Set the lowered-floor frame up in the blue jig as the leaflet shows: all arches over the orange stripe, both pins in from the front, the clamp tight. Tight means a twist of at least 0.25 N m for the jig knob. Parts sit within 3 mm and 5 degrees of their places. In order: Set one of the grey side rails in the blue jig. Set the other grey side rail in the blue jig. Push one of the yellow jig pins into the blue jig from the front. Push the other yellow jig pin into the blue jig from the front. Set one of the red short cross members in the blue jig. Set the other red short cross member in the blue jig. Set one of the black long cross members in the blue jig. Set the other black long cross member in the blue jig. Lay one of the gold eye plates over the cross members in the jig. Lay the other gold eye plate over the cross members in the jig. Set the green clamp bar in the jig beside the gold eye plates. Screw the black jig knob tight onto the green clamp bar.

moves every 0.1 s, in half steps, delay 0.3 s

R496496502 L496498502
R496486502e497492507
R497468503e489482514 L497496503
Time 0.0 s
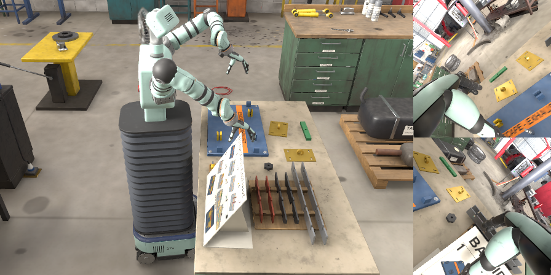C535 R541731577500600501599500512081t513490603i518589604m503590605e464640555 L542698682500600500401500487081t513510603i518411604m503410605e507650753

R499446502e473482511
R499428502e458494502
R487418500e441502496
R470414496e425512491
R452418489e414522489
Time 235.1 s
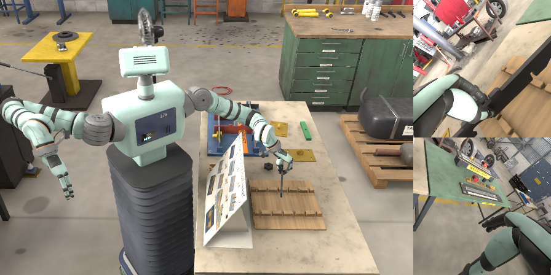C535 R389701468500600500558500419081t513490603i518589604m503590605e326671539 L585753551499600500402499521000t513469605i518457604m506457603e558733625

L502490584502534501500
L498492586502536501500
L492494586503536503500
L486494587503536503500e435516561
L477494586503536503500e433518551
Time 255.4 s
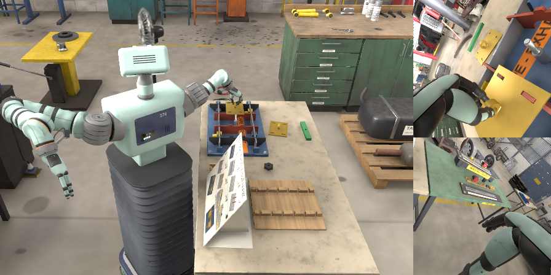C535 R389701468500600500558500419081t513490603i518589604m503590605e326671539 L545766721494597525401491510006t514469604i519450603m503452602e474745670

L500500497t502481492i499510496m501508496
L500498497t500493498i500503499m500503499
Lt500501500i500499500m500499500
Lt500501500i500499500m500499500
Lt500502500i500498500m500498500
L501494498t500502500i500498500m500498500
L501478498t500507500i500494501m500494501e502494507
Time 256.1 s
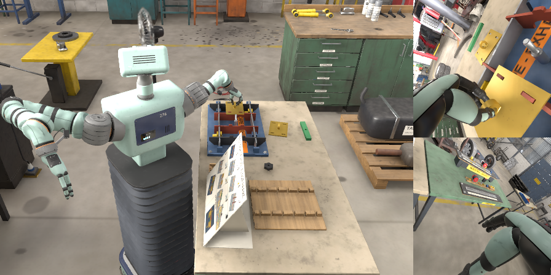C535 R389701468500600500558500419081t513490603i518589604m503590605e326671539 L545766721494597525401491510009t514471605i519449604m503450602e474745670

L505458497t499512500i500489501m500489502e503484515
L520444491497502500500t499510500i499491501e509468528
L539434483492502501500i499495501m501495502e522458536
L560434474487502500500i499500501
L575438468484504497500m501499501
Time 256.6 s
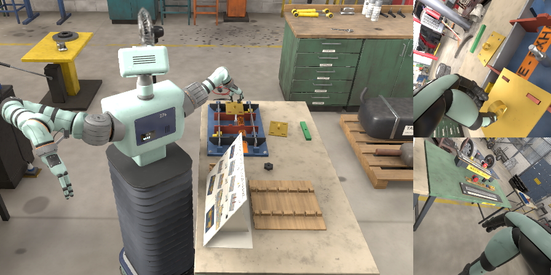C535 R389701468500600500558500419081t513490603i518589604m503590605e326671539 L545761721494597525401491510022t514477605i519442604m503444603e474743672

L583444464481504498500i500501500
L588454461481504498500
L591470460481504498500e577474513
L594490460480504499500e584486501
L594510460480504499500e582496491
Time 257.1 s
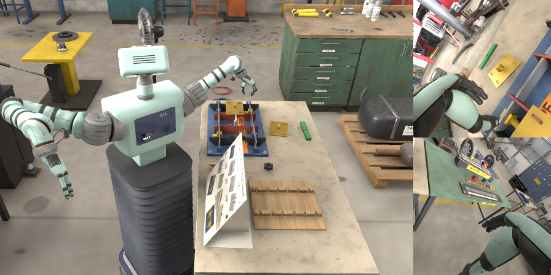C535 R389701468500600500558500419081t513490603i518589604m503590605e326671539 L564744712495599511401494514033t513484605i518438606m504438605e485730682

L591526460483504499500e579506482
L587542462484504497500
L581554463484504497500
L577562465486504499500
L569566468486504499500
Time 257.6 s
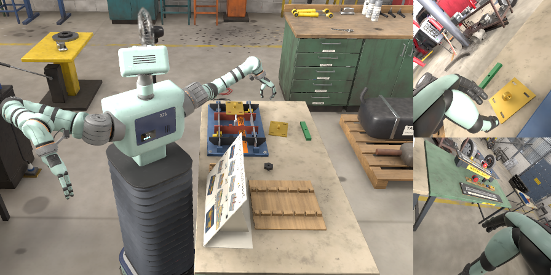C535 R389701468500600500558500419081t513490603i518589604m503590605e326671539 L590746701495600492402496519033t513484605i518438605m504438605e507726682

L546570478491502498500
L523570488497500497500
L508558493
L501542498
L498522499
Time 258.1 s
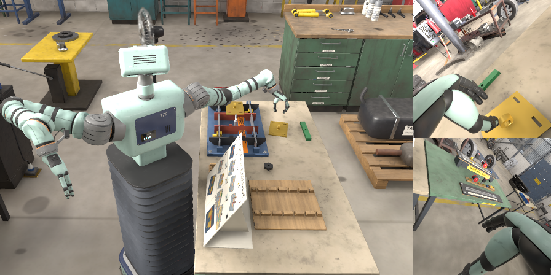C535 R389701468500600500558500419081t513490603i518589604m503590605e326671539 L607764693495598480403499523033t513484605i518438605m504438605e525729673

hold
hold
hold
hold
hold
hold
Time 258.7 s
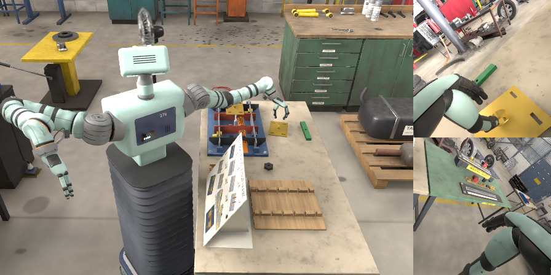C535 R389701468500600500558500419081t513490603i518589604m503590605e326671539 L608772693495598480403500522033t513484605i518438605m504438605e527732670

L500498500
hold
L498496499
hold
L500498497
L501510496
L501524496
L499532494
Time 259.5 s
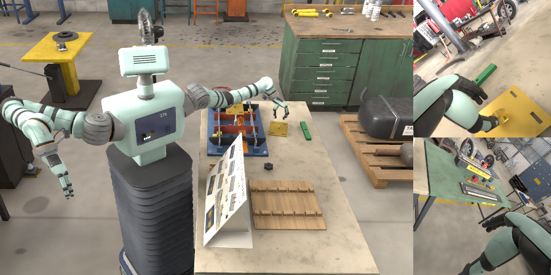C535 R389701468500600500558500419081t513490603i518589604m503590605e326671539 L607772693495598480403500522033t513484605i518438605m504438605e527732670

L501534496
L500530497
L498520499
L498510499
hold
